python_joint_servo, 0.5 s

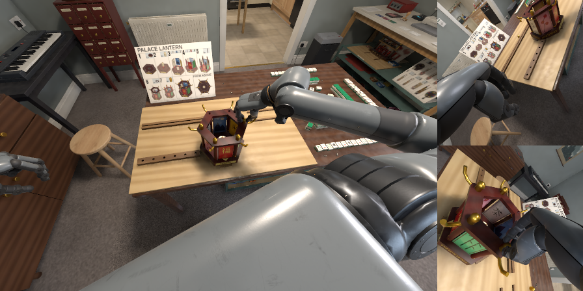R joints -37 78 24 144 71 -48 -9, 421 -308 214, 17 -13 -98, 70 71 3, 8, tips 16 33 124, 24 58 126, 6 57 124, -14 43 57. L joints 2 49 23 125 84 -98 -29, 451 348 265, 1 0 -100, -57 82 -1, 20, tips 16 -29 123, 25 -65 124, 6 -65 125, -13 -40 66. Torso joints 646. Base. Head -27 58. Camera 112 -32 647, 48 -25 -84, -46 -89 0
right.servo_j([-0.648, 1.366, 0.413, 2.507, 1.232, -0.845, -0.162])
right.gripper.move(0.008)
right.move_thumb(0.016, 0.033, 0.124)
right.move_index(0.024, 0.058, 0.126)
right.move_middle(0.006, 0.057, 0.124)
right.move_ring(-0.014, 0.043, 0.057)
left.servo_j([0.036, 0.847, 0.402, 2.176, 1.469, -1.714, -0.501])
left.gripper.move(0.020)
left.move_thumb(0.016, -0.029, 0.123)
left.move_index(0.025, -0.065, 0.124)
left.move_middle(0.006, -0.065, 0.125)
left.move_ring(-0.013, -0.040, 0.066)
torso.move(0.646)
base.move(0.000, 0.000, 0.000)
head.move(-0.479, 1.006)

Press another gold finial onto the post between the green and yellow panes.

right.servo_j([-0.637, 1.375, 0.355, 2.488, 1.197, -0.809, -0.160])
right.gripper.move(0.000)
right.move_thumb(0.022, 0.069, 0.108)
right.move_index(0.022, 0.037, 0.117)
right.move_middle(0.006, 0.043, 0.117)
right.move_ring(-0.013, 0.042, 0.057)
left.servo_j([0.042, 0.849, 0.394, 2.173, 1.466, -1.712, -0.498])
left.move_index(0.025, -0.064, 0.124)
left.move_ring(-0.013, -0.041, 0.066)
